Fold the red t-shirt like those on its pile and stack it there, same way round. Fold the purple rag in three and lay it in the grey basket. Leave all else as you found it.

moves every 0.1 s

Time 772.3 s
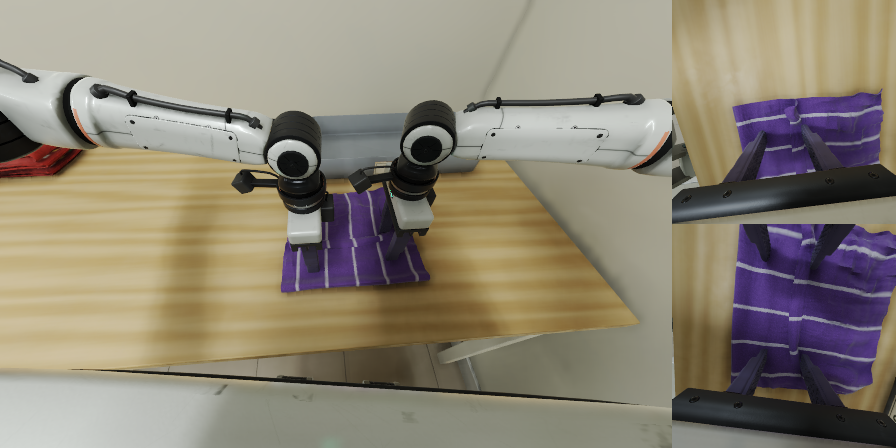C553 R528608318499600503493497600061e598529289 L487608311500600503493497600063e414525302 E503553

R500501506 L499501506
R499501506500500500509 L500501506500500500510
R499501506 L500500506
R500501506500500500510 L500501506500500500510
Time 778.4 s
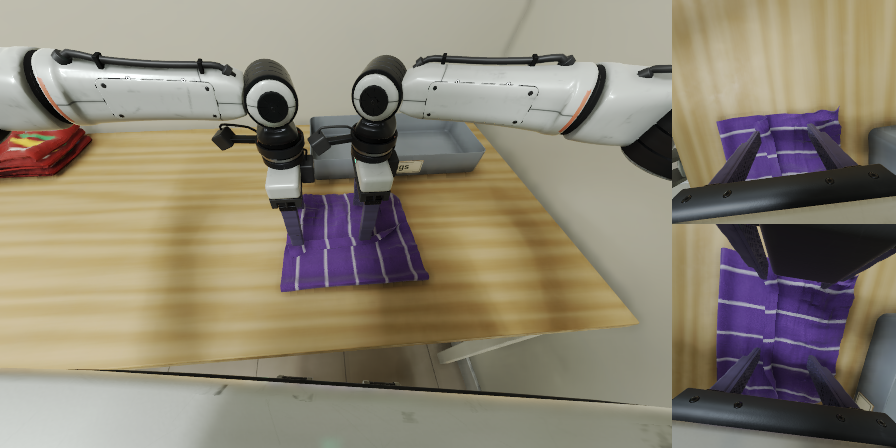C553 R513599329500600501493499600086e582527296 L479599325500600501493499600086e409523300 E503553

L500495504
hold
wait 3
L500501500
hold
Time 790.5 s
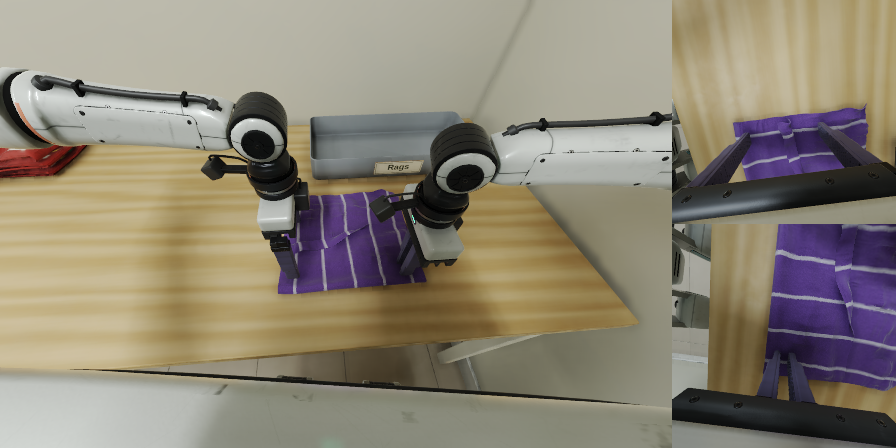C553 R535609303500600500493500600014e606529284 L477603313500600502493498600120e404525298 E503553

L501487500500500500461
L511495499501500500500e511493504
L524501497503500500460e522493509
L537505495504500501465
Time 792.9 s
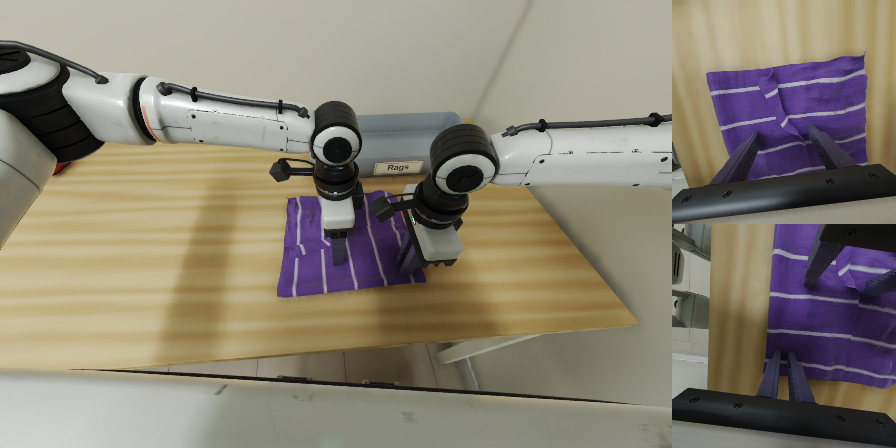C553 R535609303500600500493500600014e606529284 L499609318500600502493498600086e426528305 E503553

L500502506500500500510e502497500
L500501507
L499501506
L499500504
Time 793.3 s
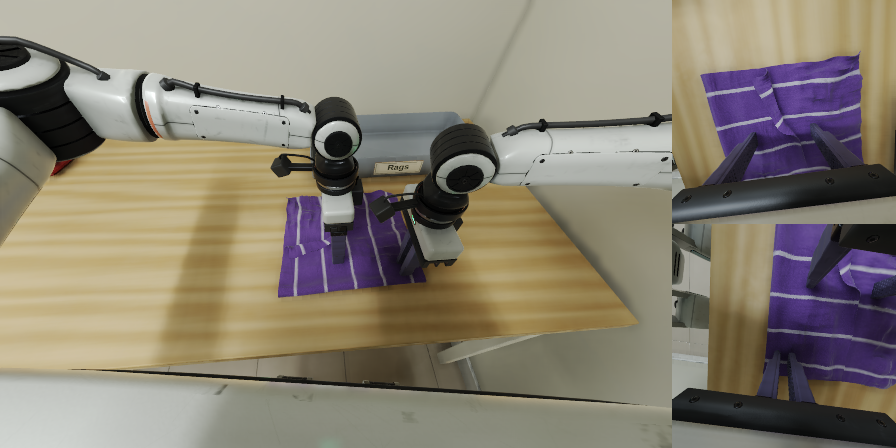C553 R535609303500600500493500600014e606529284 L499609320500600502493498600096e427527306 E503553

L499497503
L500490502
L500485500
L500489500
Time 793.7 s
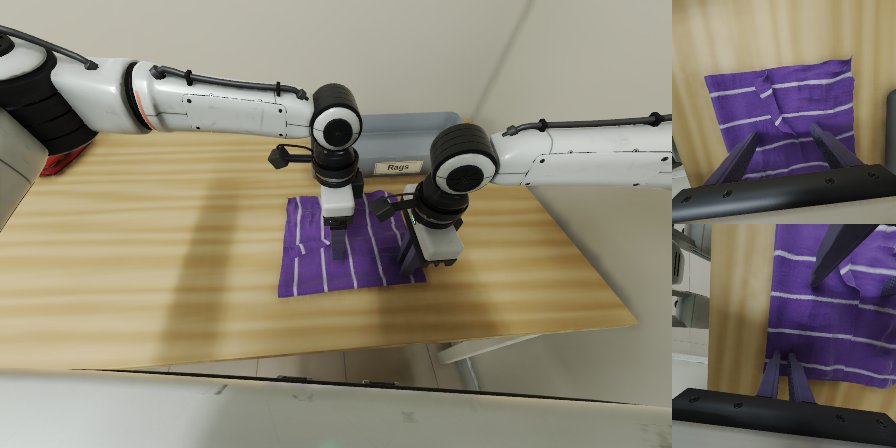C553 R535609303500600500493500600014e606529284 L499604320500600502493498600096e426525305 E503553

hold
L500500500
hold
L500499500500500501484
L500494500
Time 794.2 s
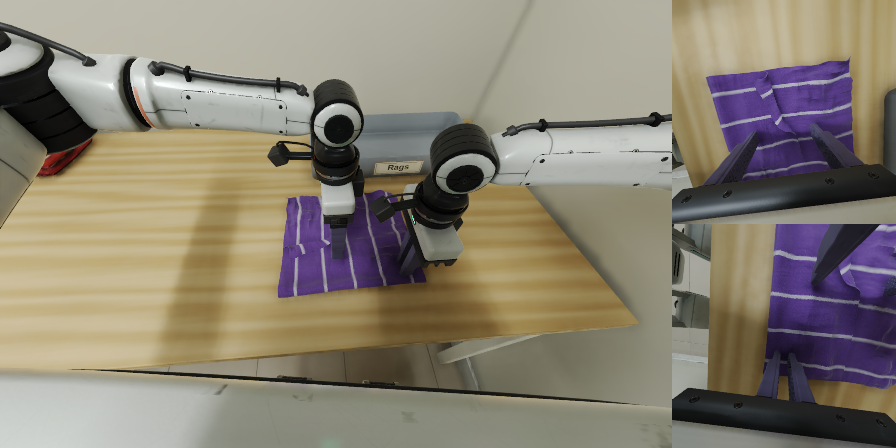C553 R535609303500600500493500600014e606529284 L499604320500600502493498600096e426525305 E503553

L500490499500500500462
L496494494501500500500
L490501487503500500460
L485506480504500500461
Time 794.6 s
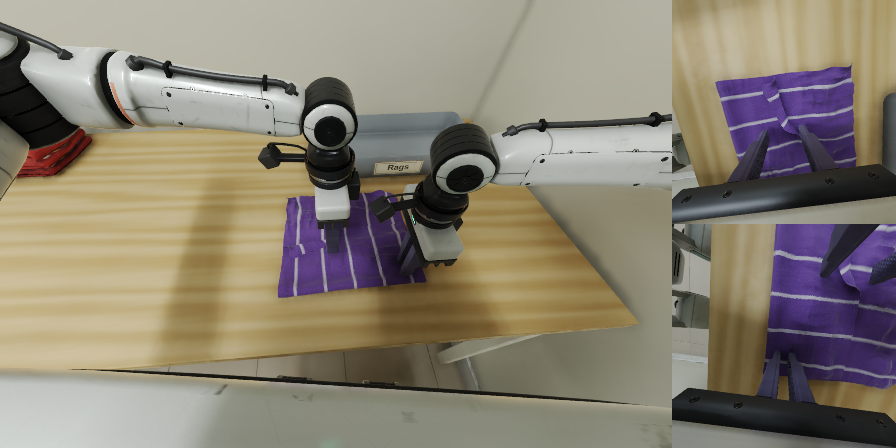C553 R535609303500600500493500600014e606529284 L496602316500600506493494600045e424523304 E503553

L482508476504500500460
L483508478503500500478
L488508484503500501500
L494508492e496498499
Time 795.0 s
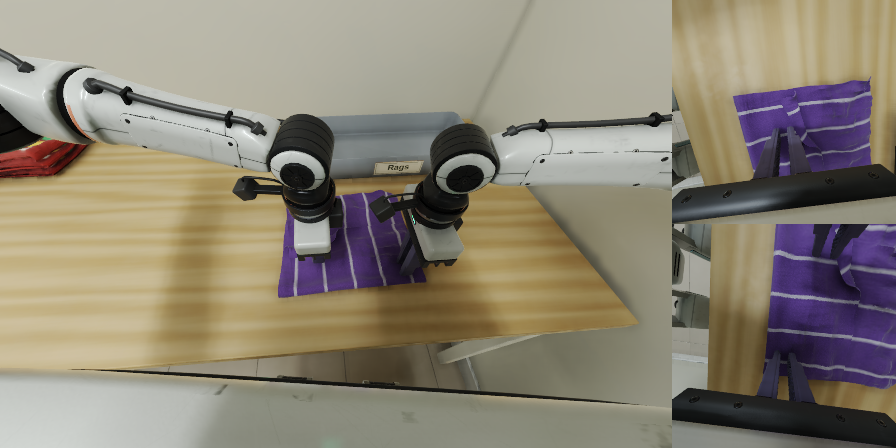C553 R535609303500600500493500600014e606529284 L490606308499599511493489599013e417523303 E503553

L498508497
L499508500
L500508501499500500510
L500505503498500499500
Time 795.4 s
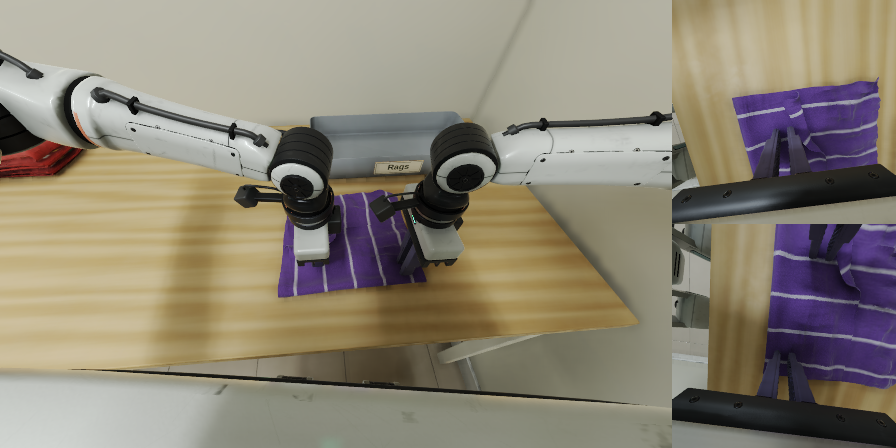C553 R535609303500600500493500600014e606529284 L489608308499599510493490599014e417524303 E503553

L500502505497500499521
L500502506496500500500
L500502505497501500511
L499502506498501500500
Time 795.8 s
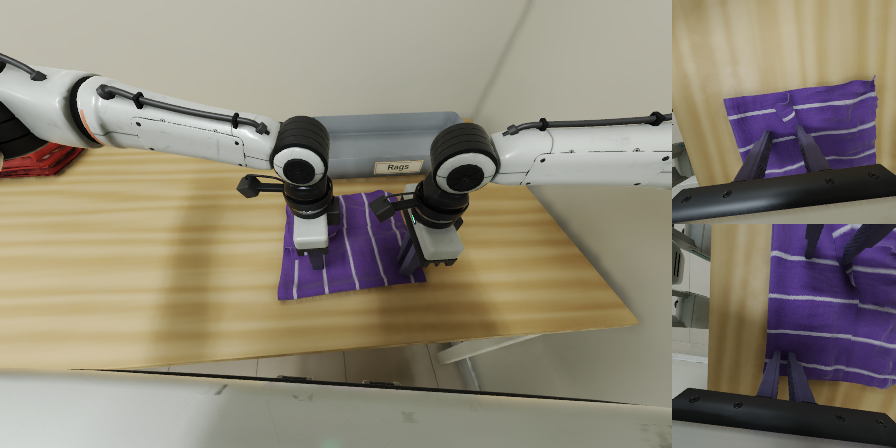C553 R535609303500600500493500600014e606529284 L489608310500600505493495600045e416525303 E503553

L499502506498500500511
L500502507
L500502507500500500510
L499501507500500500500
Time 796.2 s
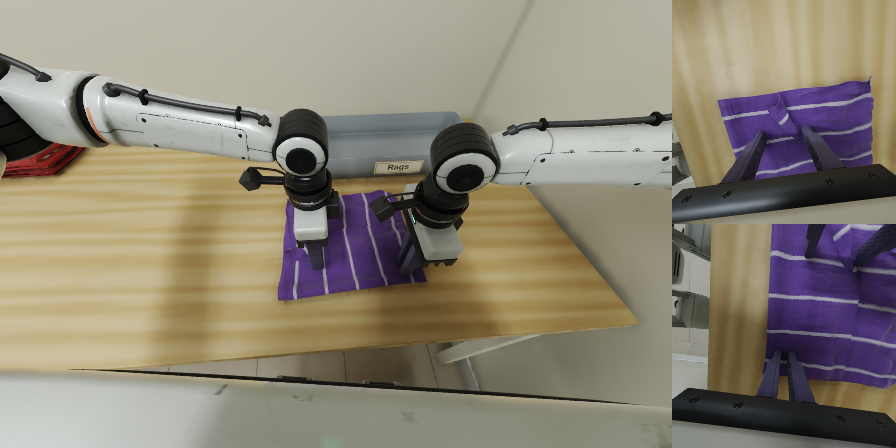C553 R535609303500600500493500600014e606529284 L489608313500600503493497600066e416526303 E503553

L499502506500500500511
L500502507500500500500
L500502506500500500510
L500501507500500500500
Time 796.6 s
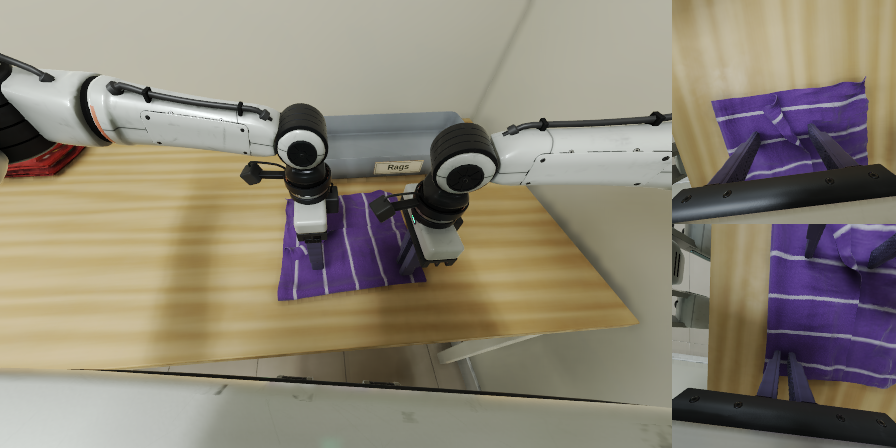C553 R535609303500600500493500600014e606529284 L489609315500600502493498600087e416526303 E503553

L499501507500500500511
L500502507
L500501506
L500500504
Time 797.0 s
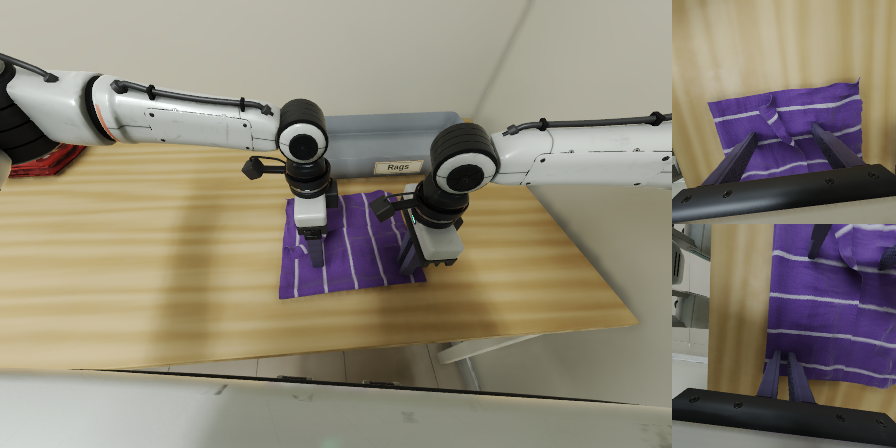C553 R535609303500600500493500600014e606529284 L489609318500600502493498600098e416527303 E503553

L500497501
L500490501
L500485500
L500489500
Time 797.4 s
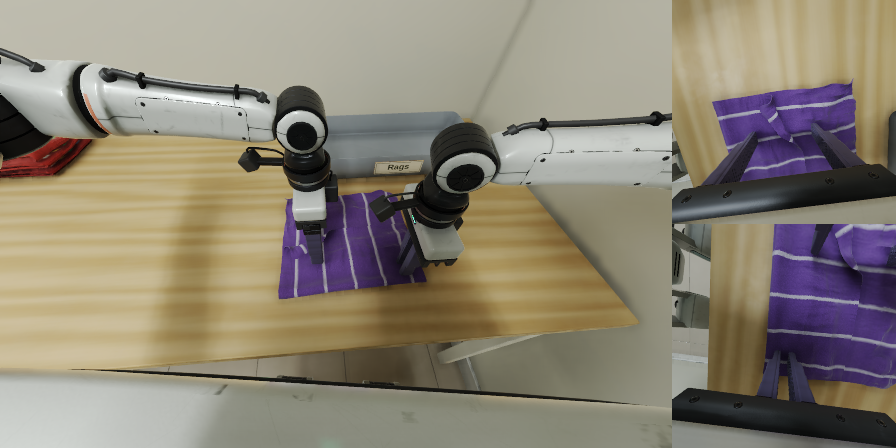C553 R535609303500600500493500600014e606529284 L489604318500600502493498600098e416525303 E503553

hold
hold
hold
L498496495499498500481
L495492490498495500462e497493498
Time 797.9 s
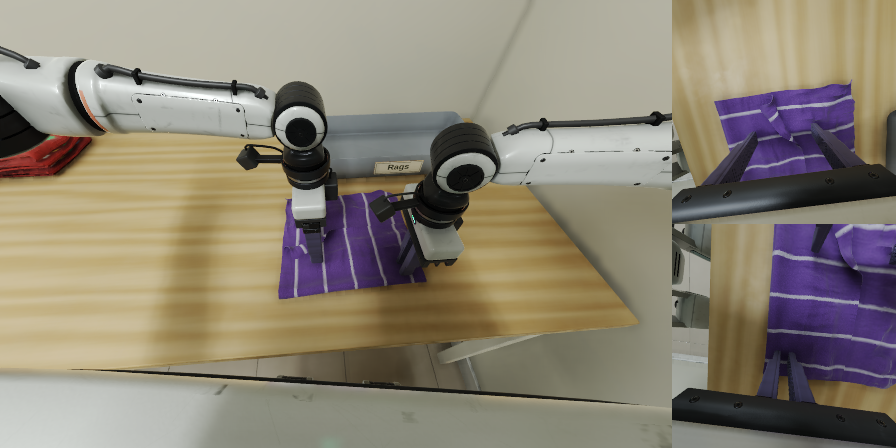C553 R535609303500600500493500600014e606529283 L488603317500600502492498600098e415524302 E503553

L494493488498494500500e494493497
L493496488499494500460e494496497
L492500486500493500474e491497496
L491502484501493500477
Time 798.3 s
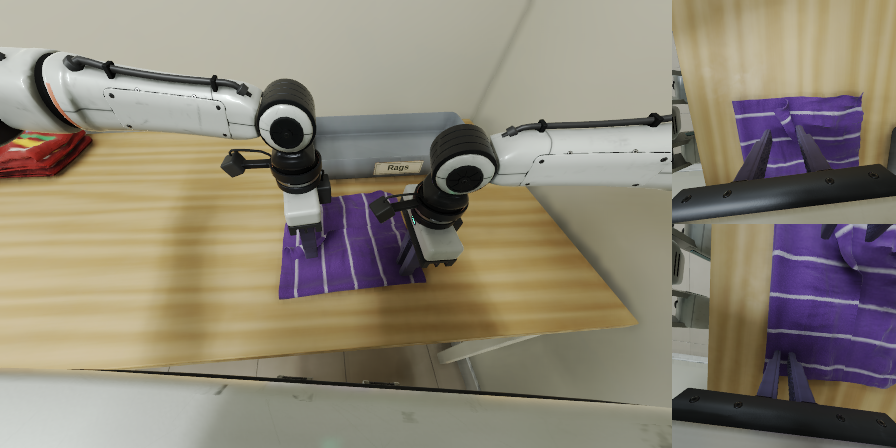C553 R535609303500600500493500600014e606529284 L485601312500600501482499598045e412522301 E503553

L489506482501493501500
L489508483501492501484
L491509486501492501500
L494509490501493500500
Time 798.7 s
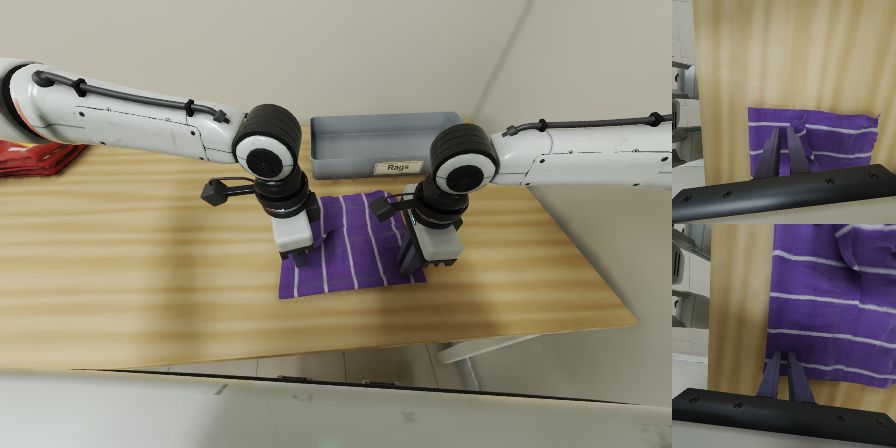C553 R535609303500600500493500600014e606529284 L481604305499600503471497596013e408522299 E503553

L497509495501496500500
L498508499
L500508500
L500508500500500500508
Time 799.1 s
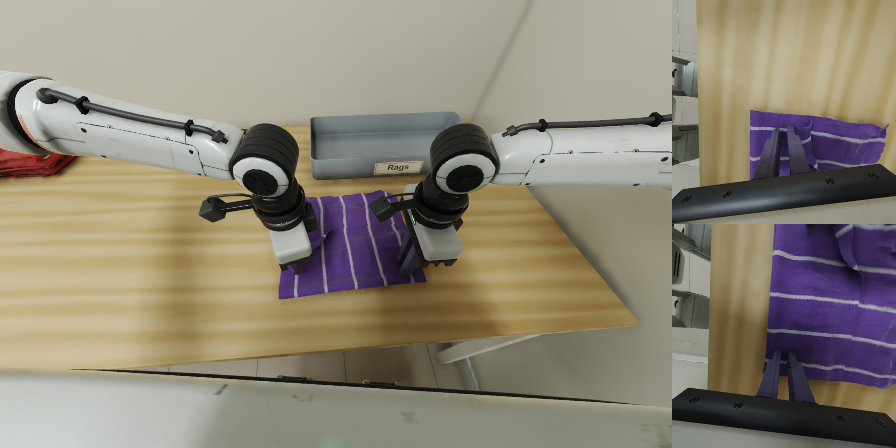C553 R535609303500600500493500600014e606529284 L480608303499600504467496594013e407524299 E503553

L500505502499500500500
L499502504499500500516
L498502505499500500500
L498502505499500500525
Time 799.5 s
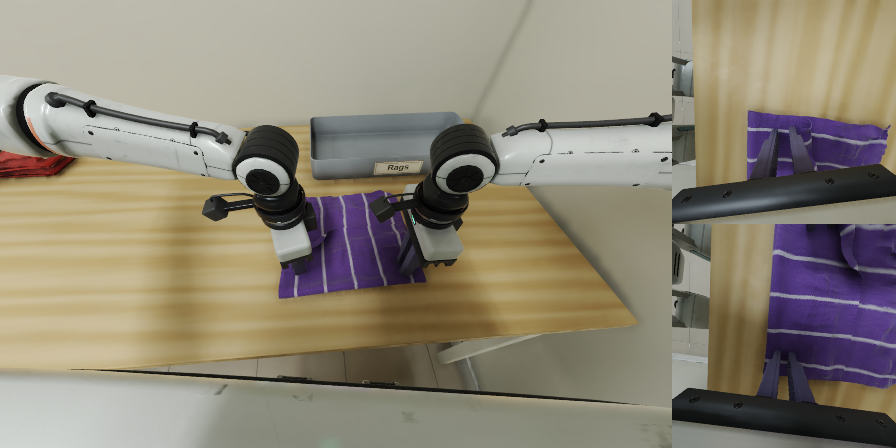C553 R535609303500600500493500600014e606529284 L479609305499600503467497594029e407525299 E503553

L499502504
L499502504500500500508
L498502505500500500500
L498502505500500500508
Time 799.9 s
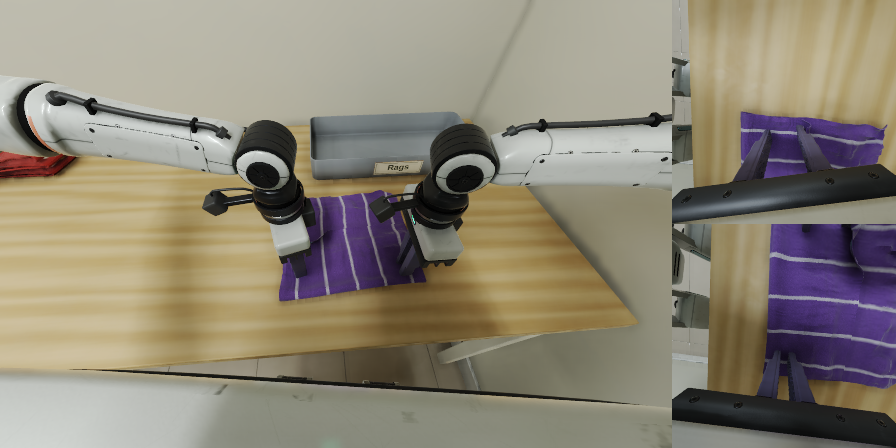C553 R535609303500600500493500600014e606529284 L479609306499600502467498594046e406525299 E503553

L498502506500500500500
L498502506500500500508
L498502506500500500500
L498502505500500500508
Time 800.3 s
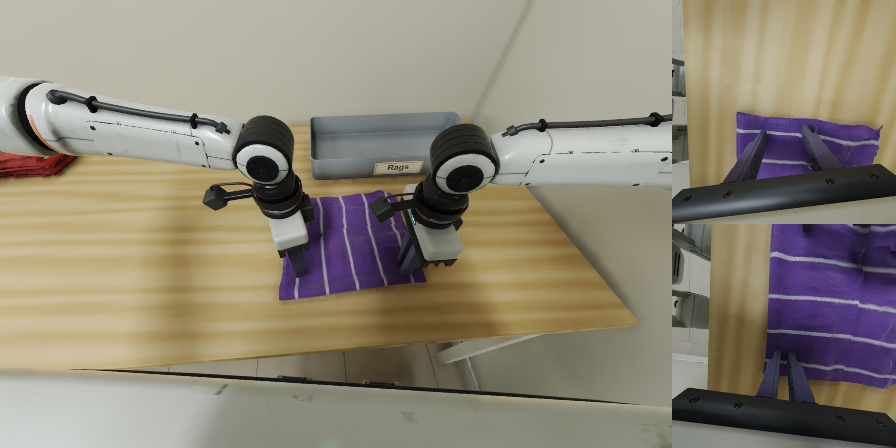C553 R535609303500600500493500600014e606529284 L478609308499600501467499595062e406526299 E503553

L498502505
L498502505500500500508
L497502506
L498502505500500500509
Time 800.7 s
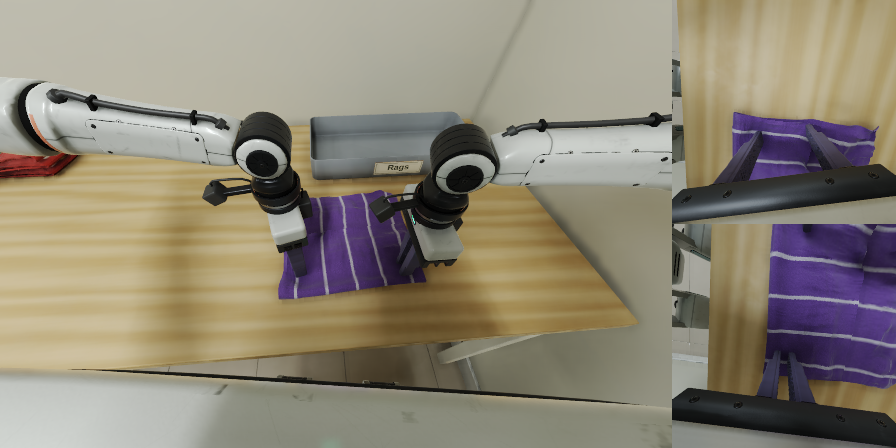C553 R535609303500600500493500600014e606529284 L478609310500600501467499595078e405526299 E503553

L498502505
L498502505500500500508
L498502505
L498502505500500500508
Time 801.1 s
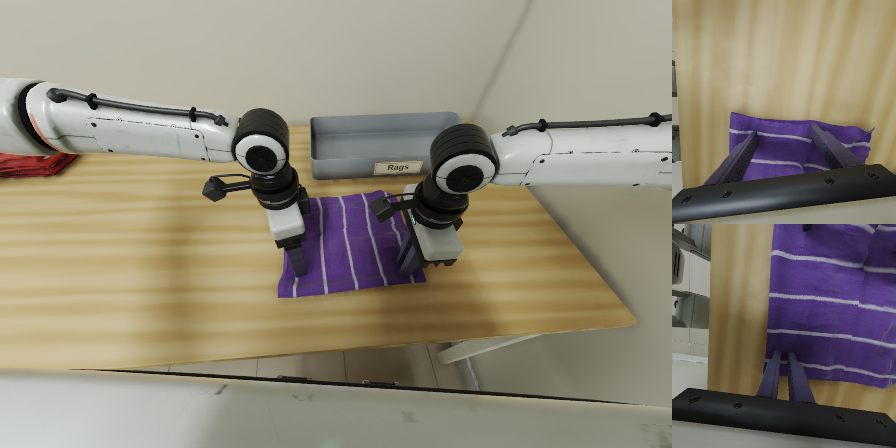C553 R535609303500600500493500600014e606529284 L477609312500600501467500594095e405526299 E503553

L498502505
L498501505
L498500504
L499498502
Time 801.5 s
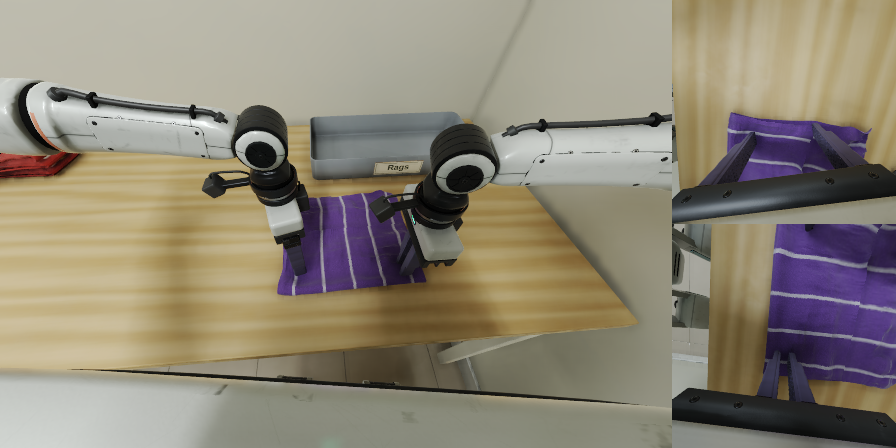C553 R535609303500600500493500600014e606529284 L476609314500600500467500594102e404526298 E503553

L500491501e501490499
L500483500e500488498
L500479500
L500480500
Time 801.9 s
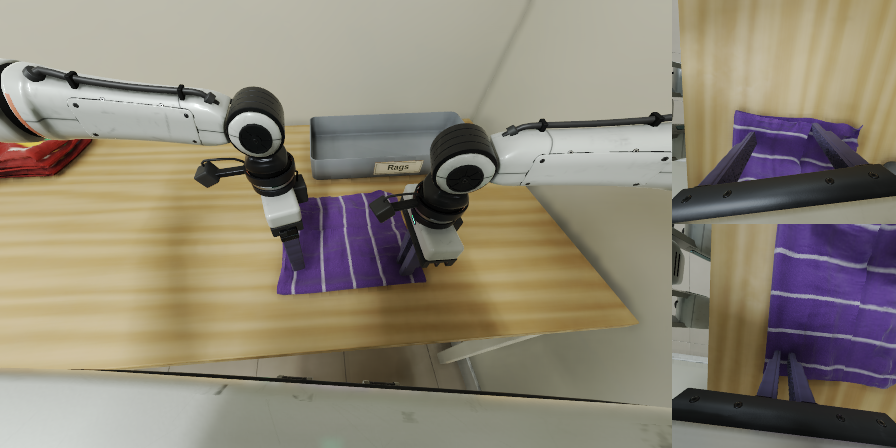C553 R535609303500600500493500600014e606529284 L476603314500600501467499595103e404522298 E503553

L500487500
hold
hold
hold
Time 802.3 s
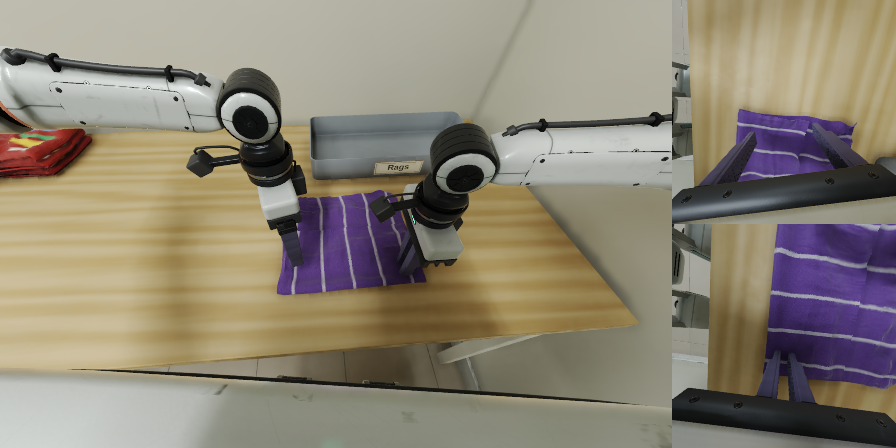C553 R535609303500600500493500600014e606529284 L476599314500600501467499594103e404521297 E503553

R500495500 L500500502500501500494
R500488500 L500500503500502500487
R500485502 L500499504499503500500
R499487503500500500505 L499499507499503500485
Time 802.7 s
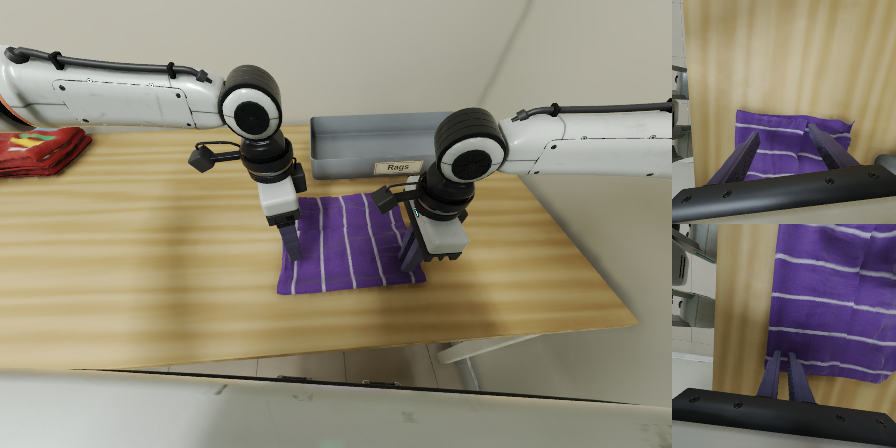C553 R534604303500600500493500600014e606527283 L476599315500600500470500596080e404521297 E503553

R499490510 L499500512500504500500
R498491519500500500509 L500500516500505500488
R497493531 L500499522500505500500
R497494542500500500505 L500499527500505500489
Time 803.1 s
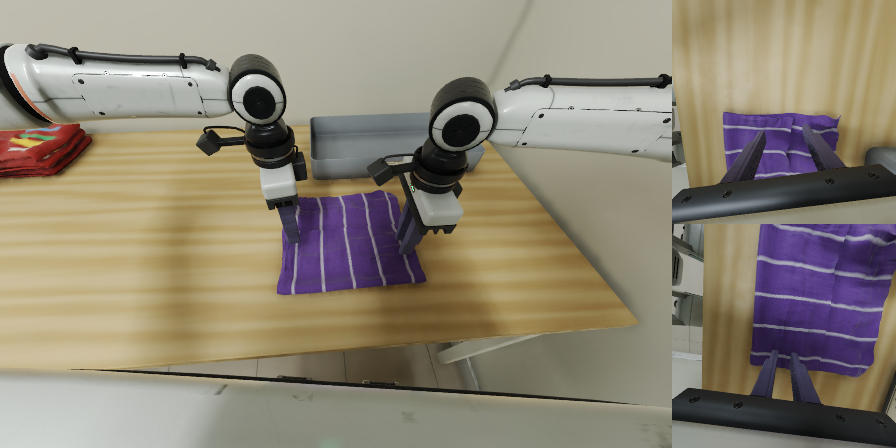C553 R534600314500600500493500600028e604526285 L476599324500600499477501597058e405522298 E503553

R496495548 L500499530501506500500
R496495550500500500505e477498514 L500499530501506500489e510500504
R496496547e476498513 L499500528500506500500e510498504
R497498542e477500512 L499500526500505500495e510501504
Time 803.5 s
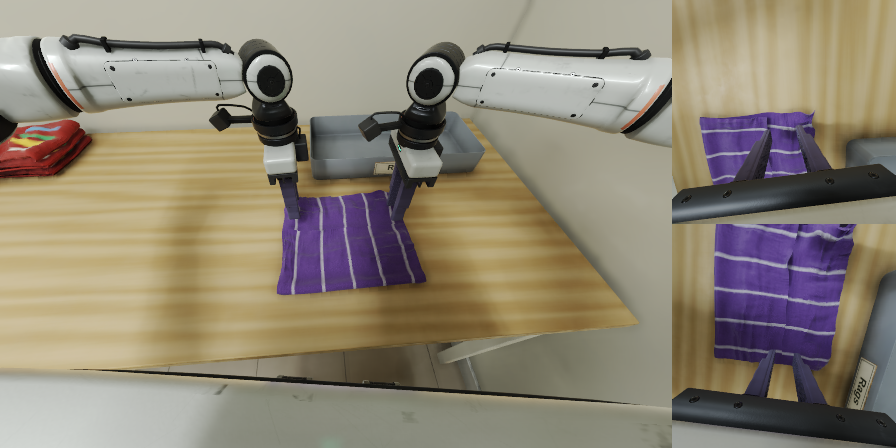C553 R532598335500600498493502600033e594526291 L476598336500600499486501599040e410523300 E503553

R497501535 L500501521501504500500
R498502529 L500502518501503500496
R498504526 L500504516501502500500
R498506524 L500506514501502500496
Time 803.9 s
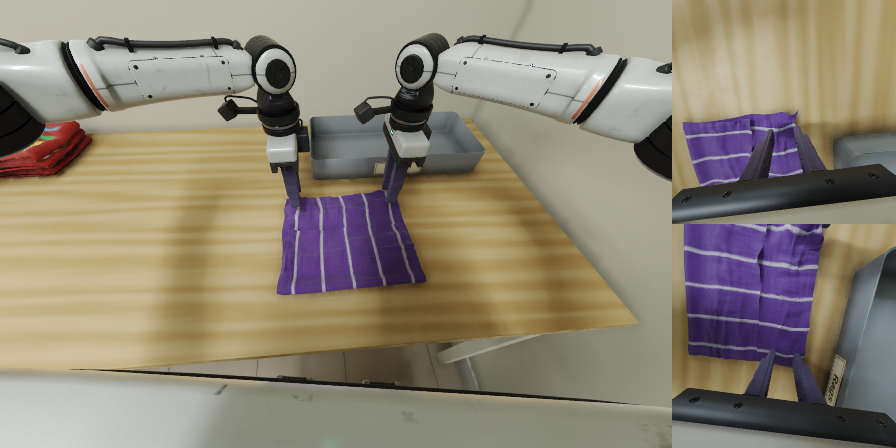C553 R531599347500600499493501600033e585527295 L476600344500600500491500600032e414524302 E503553

R498508521 L500507513500502500500
R498508517 L499507511500502500500
R499505510 L499505506
hold
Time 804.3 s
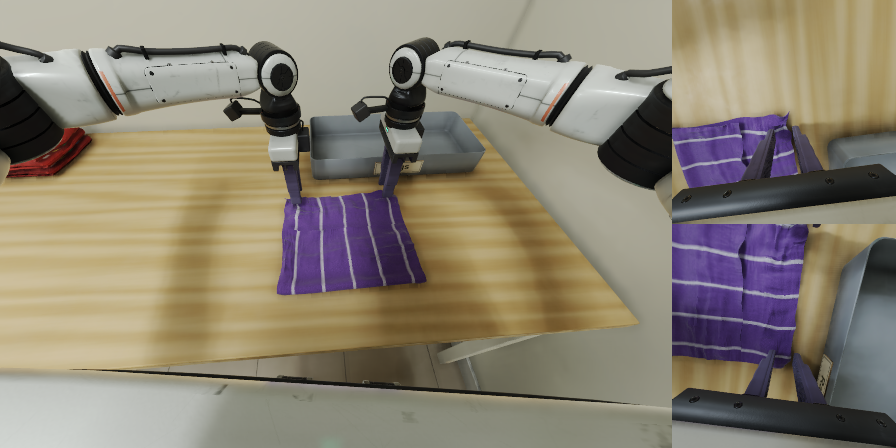C553 R530602353500600499493501600033e579530297 L475602348500600499493501600032e416526303 E503553

R500500500
hold
R500501500 L500500501500500500503
R498503499 L500503501
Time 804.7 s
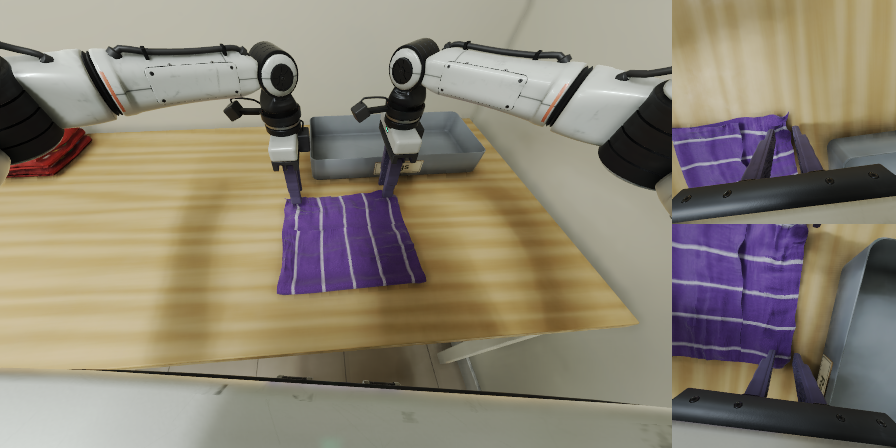C553 R530602353500600499493501600033e580530297 L475602348500600500493500600032e416526303 E503553

R496506499 L499507500500500500506
R496508499 L499509500
R498509499 L499509501
R499509499 L500508500
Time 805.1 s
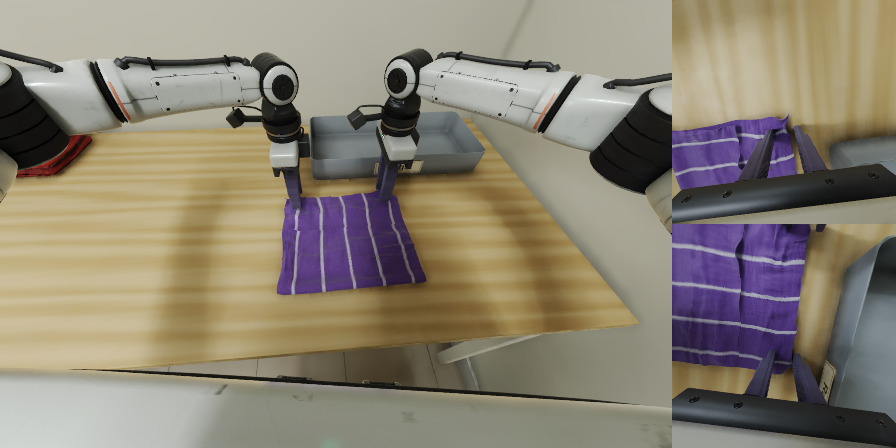C553 R529606353500600499493501600033e579532297 L475606348500600500493500600038e416528303 E503553

R500509500 L500509500
R500509500 L500509500
R500509500500500500495 L500508500500500500494
R500505499 L500505499
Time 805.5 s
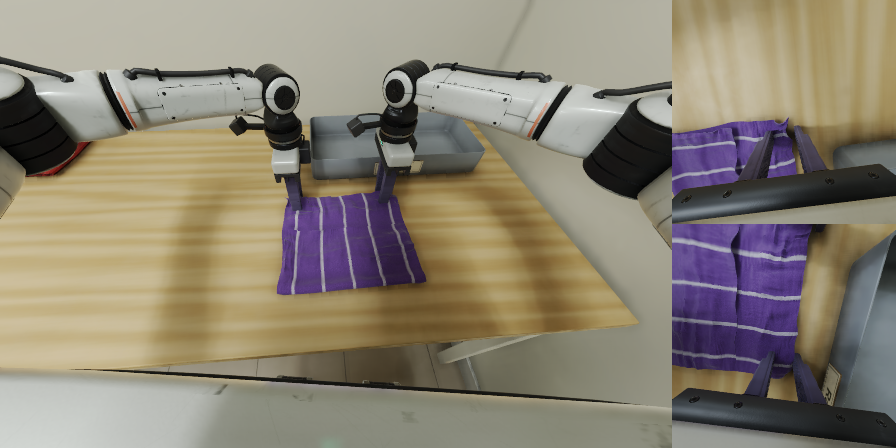C553 R529609353500600499493501600032e579534297 L475609348500600500493500600038e416530303 E503553

R500502498500500500490 L500502497500500500488
R501502498 L500502496
R501502498500500500495 L500502497500500500492
R500502497e502496499 L500502497
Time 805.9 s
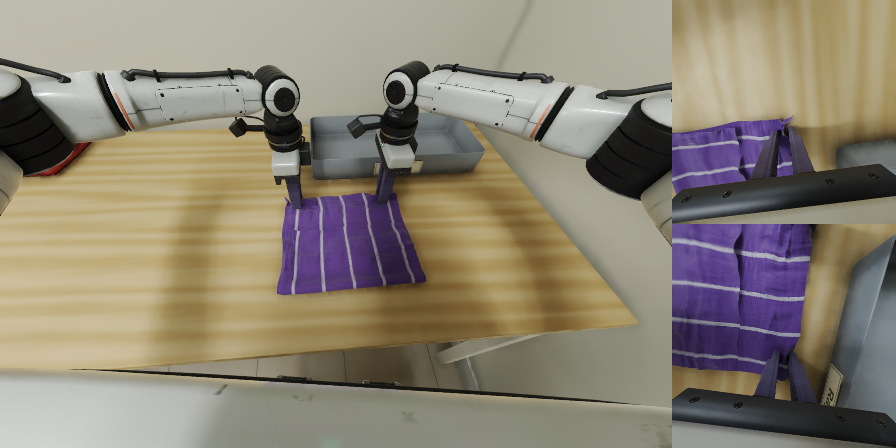C553 R529609352500600500493500600018e579534297 L475609347500600500493500600018e416530303 E503553

R500502497500500500496 L500502497500500500495e498497499
R500502497 L500502496
R501502497500500500493 L500502496500500500494
R501502495500500500493 L500502495500500500494
